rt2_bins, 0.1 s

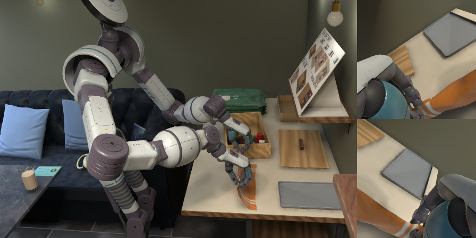R 613 -273 108, 1 -1 -100, 100 0 1, 0, tips 22 52 151, 29 71 154, 5 69 152. L 611 -11 107, 0 -1 -100, -100 0 0, 0, tips 22 -52 151, 30 -72 153, 6 -72 153. Base. Camera 677 -1515 1025, -21 87 -44, 98 18 -9

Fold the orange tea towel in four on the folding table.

0 115 128 126 128 128 128 255 128 128 128 128 128 128 128 128 128 115 128 126 128 128 128 255 128 128 128 128 128 128 128 128 128 128 128 128
